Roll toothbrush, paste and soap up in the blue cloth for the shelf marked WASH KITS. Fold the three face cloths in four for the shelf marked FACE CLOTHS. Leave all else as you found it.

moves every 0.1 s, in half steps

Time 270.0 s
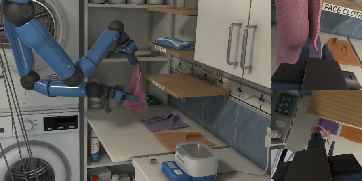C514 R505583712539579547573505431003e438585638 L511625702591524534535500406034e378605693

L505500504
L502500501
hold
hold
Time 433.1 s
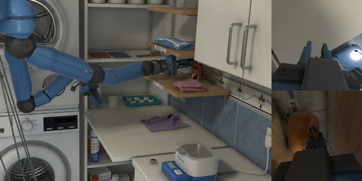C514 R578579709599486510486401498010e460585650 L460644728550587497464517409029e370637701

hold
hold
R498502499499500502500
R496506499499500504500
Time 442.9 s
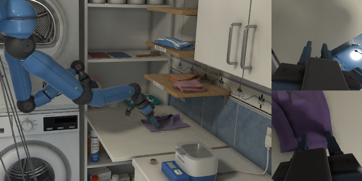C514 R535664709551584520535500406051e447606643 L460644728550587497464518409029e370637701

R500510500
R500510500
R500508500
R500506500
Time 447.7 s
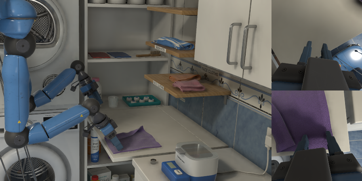C514 R490665639550584521538500408051e392638592 L460644728550587497464518409029e370637701

R493500487
hold
hold
hold
L508500494502502501500
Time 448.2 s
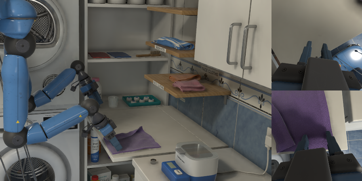C514 R489665638550584521538500408051e391637592 L460644728550587497464518409029e370637701

L519500485503504503500
L531502476505508506500
L539502468506512506500
L546502460506514506500
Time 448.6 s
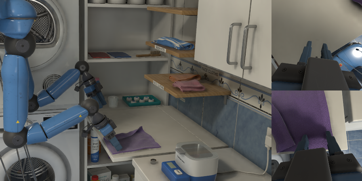C514 R489665638550584521538500408051e391637592 L466645723547588497458520412029e375636702

L547504456508514509500
L547506456508514509500
L545506456508514509497
L542506453508514507500
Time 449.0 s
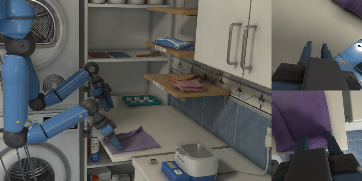C514 R489665638550584521538500408051e391637592 L476646713541591498447522418029e385634701

L540508452508514507500
L538508453508514509500
L536508453508514509500
L534508452508514507500
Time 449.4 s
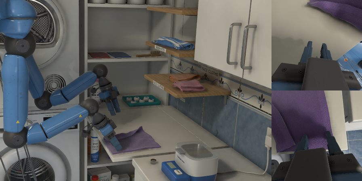C514 R489665638550584521538500408051e391637592 L483648704536593500438523425026e394631698

L533510449508514507500
L529510448508514509500
L525510447508514509500
L523510446506512508500
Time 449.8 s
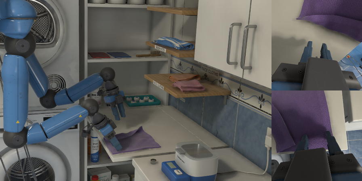C514 R489665638550584521538500408051e391637592 L491650691529596503428523435026e401628694

L522510444503510509500
L521512440499506510500
L519514435496502511500
L517514432494500511500
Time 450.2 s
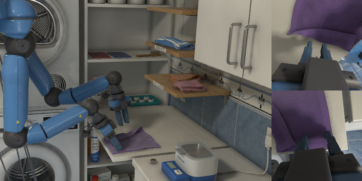C514 R489665638550584521538500408051e391637592 L495653677521598502423518438026e408623688

L515516431494500513500
L511520438494500513500
L508524448494500511500
L504530461494500511500
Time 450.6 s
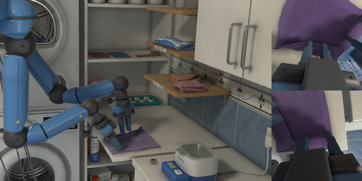C514 R489665638550584521538500408051e391637592 L497658664512599498422508438026e415618683

L498534474494500511500
L496530486495500509500
L496524492496500505500
L499514497
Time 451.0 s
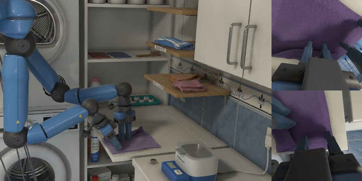C514 R489665638550584521538500408051e391637592 L497664660505600495422501437026e417616682

L498504499499500502500
L500500500
hold
hold
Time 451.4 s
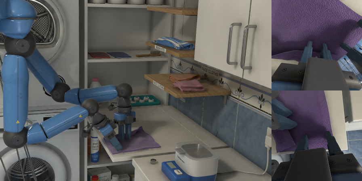C514 R489665638550584521538500408051e391637592 L497665659504600495422500437026e417616682

L499504502
L497508503
L494508506
L492506512
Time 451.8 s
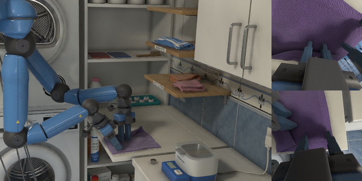C514 R489665638550584521538500408051e391637592 L496666660504600495422500437026e417616682

L488504517
L483500520500500500497
L482500524500500500508
L481502526
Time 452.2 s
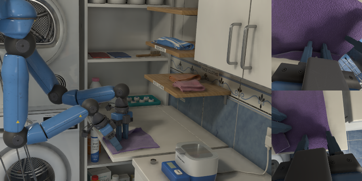C514 R489665638550584521538500408051e391637592 L493666665505600495422500437026e413619684

L481500528
L479500527
L480500525
L480502523
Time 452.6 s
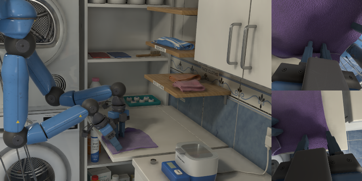C514 R489665638550584521538500408051e391637592 L489666670504600495422500437024e409623687

L480500523501500498500
R500502500500498500497 L479500521
R500500500500498500490 L479500521503500499500
R500500500500500500497 L477500520503500499500
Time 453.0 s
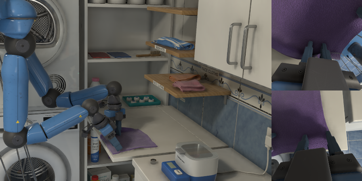C514 R489665638550584521539500408051e391637592 L484666675506600495422502437024e404626689

L477500520501500498500
L479502521501500498500
R500500500500500500510 L479502521
L481500521501500498500
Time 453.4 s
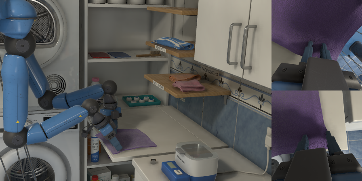C514 R489665638550584521539500408050e391637592 L480666680507600496422503437024e399629691

L481500521
L482500524
L482500524503500499500
L484500524
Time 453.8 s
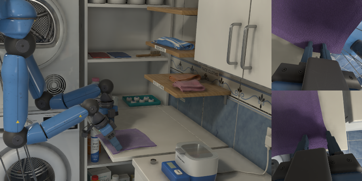C514 R489665638550584521539500408050e391637592 L476666685509600496422504437024e394631693

L485500522
L485502520
L491500516501500498500
L494500511
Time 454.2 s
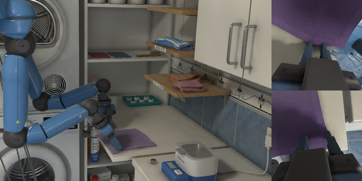C514 R489665638550584521539500408050e391637592 L473666689509600497422505437024e391632695

hold
hold
L500500500
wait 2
L499496504
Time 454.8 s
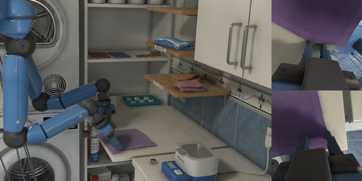C514 R489665638550584521539500408050e391637592 L472666690510599497422506437024e391632695

R499502502500502500500 L499490510501500498503
R501502504 L499484516502500494500
R500500506500502500500 L499478523502500492505
R500500508 L502476526505500491500
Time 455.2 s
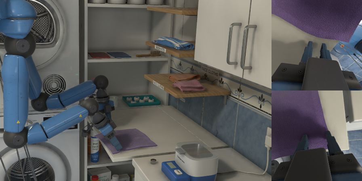C514 R489665638550584521538500407051e391637592 L472663693513599498422509438024e389633696

R500500508500502500500 L506476527505500491506
R501500509 L509478524502504494500
R501502509500502500500 L512480521501510498500
R501500509500504500500 L517482520502512501500
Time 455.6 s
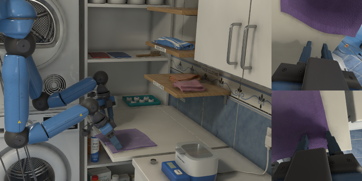C514 R489665640551584519536500407051e392638592 L474658699518598499420514442030e390632697

R500500508 L519482519502510501500
R500502508500502500500 L523484520500510500500
R501500509 L527484521500512500503
R501500509500502500500 L529484522502512501500
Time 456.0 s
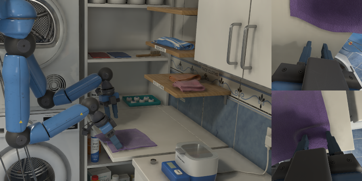C514 R489665642551584518534500406051e393638592 L480654704517599498415514449030e397630699

R500502508 L531486520503510499500
R500502506502502501500 L534488519501510498500
R500500506502502501500 L533490517500508500500
R500500506500502500500 L526492512500506500500
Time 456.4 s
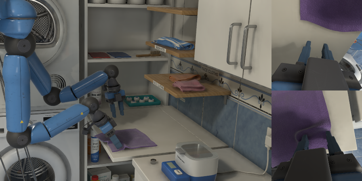C514 R489665644552584518533500405051e394638593 L487652707517598498412514455033e403626701

L518496508500504500500
L510498503500502500500
L502498501
hold
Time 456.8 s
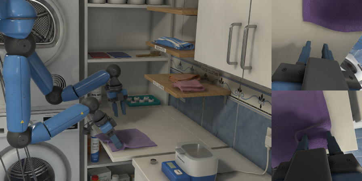C514 R489665644552584518532500405051e394638593 L489651708517598497411514456033e406625701

hold
L495500494501500498500
L490500486501502496497
R498500499 L483500476504502493500
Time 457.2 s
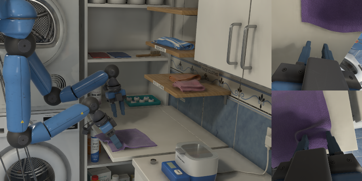C514 R489665644552584518532500405051e394638593 L488651707519598498411516457033e404626701

L477502467505502491500
L475504461504502489497
R498502499 L475506461504502489494
L475506461506504489500
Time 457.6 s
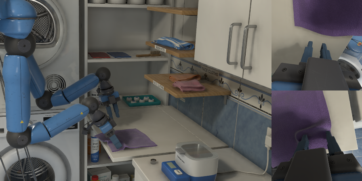C514 R489665644552584518532500405051e394638593 L481652698528596501412526459024e395631697

R498500499 L477508461506504489500
R496500499 L479510462504504489500
L479510462504502489495
L480510462505502491500
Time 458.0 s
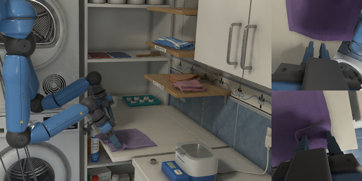C514 R488665644552584518532500405051e393638592 L476654689536593504414535462019e385634694

R498500499 L483512461504502493500
L482518463502502494500
R498502499 L482524463
L486528466
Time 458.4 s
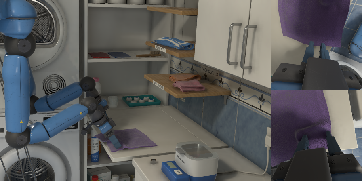C514 R488665644552584518532500405051e393638592 L472659681539592505415538464019e378636693

R498500499 L488528471
L490524478
L494516486
L499508491
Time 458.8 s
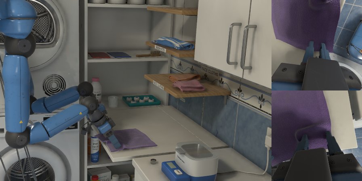C514 R488665644552584518532500405051e393638592 L471663677539592505415538464019e375636692

hold
hold
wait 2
L499502502
L500504500
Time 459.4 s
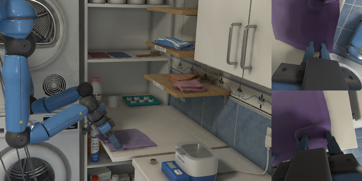C514 R488665644552584518532500405051e393638592 L471664677539592505415538464019e375636692

L500506500
L500508500
L500510500
L500508500
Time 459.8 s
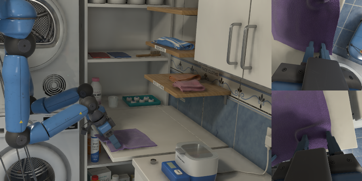C514 R488665644552584518532500405051e393638592 L471665677539592505415538464019e374636692

L500506500
hold
L500500500
hold
hold
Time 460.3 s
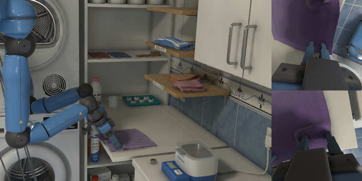C514 R488665644552584518532500405051e393638592 L471665677539592505415538464019e374636692

hold
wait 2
L499502502
L500502506
L501502509
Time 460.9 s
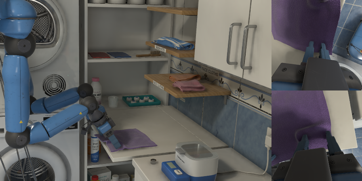C514 R488665644552584518532500405051e393638592 L471665678539592505415538464019e374637692

L500502513
L500502515
L500502515
L500500515
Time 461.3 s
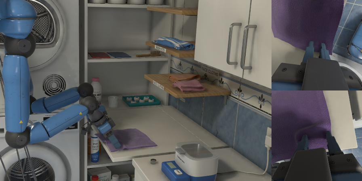C514 R488665644552584518532500405051e393638592 L471665680539592505415538464019e374637693

L500500515
L502502515
L502502513
L501502509
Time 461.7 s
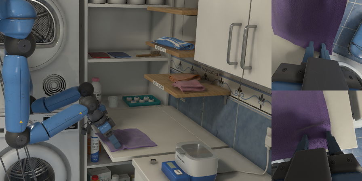C514 R488665644552584518532500405051e393638592 L471665683539592504415538464019e373637694

L500500506
hold
hold
hold
R502486501 L500496500
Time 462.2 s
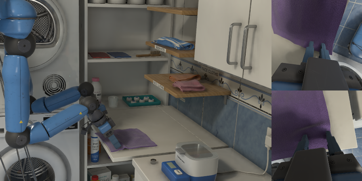C514 R488665644552584518532500405051e393638592 L471665684539592505415538464019e373637694

R504472501 L501490503500500500503
R508466502498496499500 L503482503
R511470506496492501497 L503474503500500500506
R515478507492484504500 L503476503
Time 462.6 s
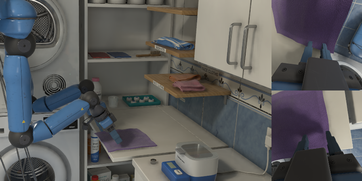C514 R489659644551584518534499406051e396638594 L471662684539592504415538464025e375636694

R517488505488478505500 L507482504499500502500
R519494506486476504500 L508488507501498504500
R522498505486476504497 L510492507501498504500
R523498505486476506500 L514496509500498506500
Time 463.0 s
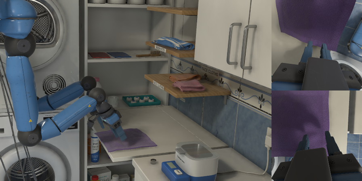C514 R494657645545588518551492415047e404638599 L473658686537593505414536463025e379636693

R525496506487474507500 L518494510500498506503
R526496504488474505500 L519496512500498506500
R526498504486476504497 L524496512500498506504
R527498507486476504500 L526498512500498506500
